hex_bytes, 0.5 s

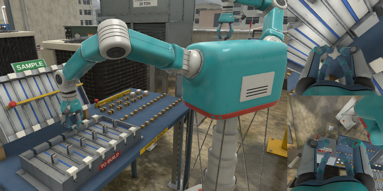R 466 91 1247, -1 100 0, -90 0 -43, 40, tips 0 -27 123, 26 0 123, 0 26 123, -26 0 123. L -301 416 780, -1 100 0, -56 0 -83, 20, tips 0 16 121, 14 0 120, 0 -18 121, -14 0 120. Base. Camera 488, 0 34 94, 100 1 0

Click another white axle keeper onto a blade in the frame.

800800800800800800AE48008008008008008008008008008008008007F37FD7AA800800800CD68009E0976A20800A398005ACA545E4800A45800800800
